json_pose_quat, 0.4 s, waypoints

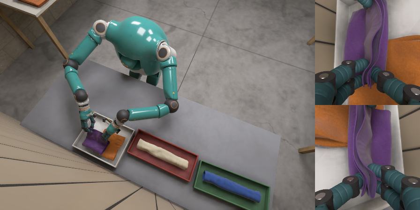R 668 -13 78, 56 36 -74, 80 0 60, 0, tips 0 -8 147, 12 8 148, -12 7 148. L 668 104 86, 55 -36 -75, -80 2 -59, 0, tips 0 11 147, 12 -6 148, -12 -7 148. Base. Camera 756 482 1116, -38 -16 -91, -43 90 2
{"right": {"position": [0.668, -0.013, 0.078], "rotation": [0.096, 0.618, 0.700, 0.345], "gripper": 0.000, "thumb": [0.000, -0.008, 0.147], "index": [0.012, 0.008, 0.148], "middle": [-0.012, 0.007, 0.148]}, "left": {"position": [0.668, 0.104, 0.086], "rotation": [0.094, -0.614, 0.707, -0.338], "gripper": 0.000, "thumb": [0.000, 0.011, 0.147], "index": [0.012, -0.006, 0.148], "middle": [-0.012, -0.007, 0.148]}, "base": [0.000, 0.000, 0.000]}

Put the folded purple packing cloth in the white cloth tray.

{"right": {"position": [0.661, -0.013, 0.069], "rotation": [0.099, 0.616, 0.699, 0.350], "thumb": [0.000, 0.006, 0.140], "index": [0.012, -0.003, 0.143], "middle": [-0.012, -0.004, 0.143]}, "left": {"position": [0.661, 0.104, 0.078], "rotation": [0.101, -0.611, 0.706, -0.343], "thumb": [0.000, -0.005, 0.140], "index": [0.012, 0.005, 0.143], "middle": [-0.012, 0.004, 0.143]}}
